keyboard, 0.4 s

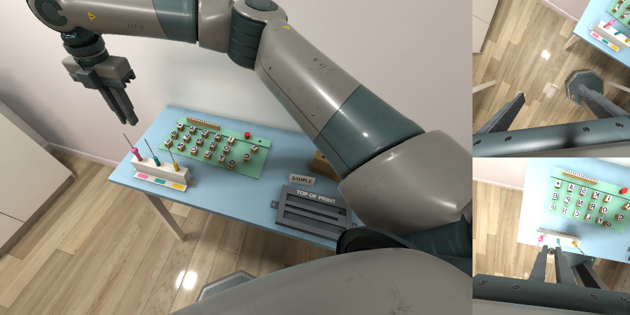R -294 371 412, 2 100 0, 97 -2 -24, 17. L -554 243 114, 0 100 0, 94 0 35, 128. Base. Camera 632, 0 80 60, 100 0 0

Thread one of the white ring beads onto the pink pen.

R> a19 f8 s2 q1 x5
